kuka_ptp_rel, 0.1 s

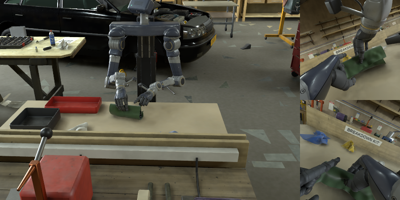R joints 19 24 -38 96 4 -60 33, 589 -86 883, 29 27 -92, 96 -9 27, 7, tips 15 26 125, 20 52 126, 3 45 125, -12 49 120, -27 50 109. L joints 58 9 -91 96 -21 -19 47, 530 -19 860, 55 -42 -72, -76 11 -64, 44, tips 16 -30 124, 25 -135 107, 6 -44 74, -10 -40 66, -21 -39 59. Torso joints 560. Base. Camera 2276 159 1744, -90 -5 -43, -5 100 -1

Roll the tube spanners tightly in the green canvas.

R: GRIP(0.3)
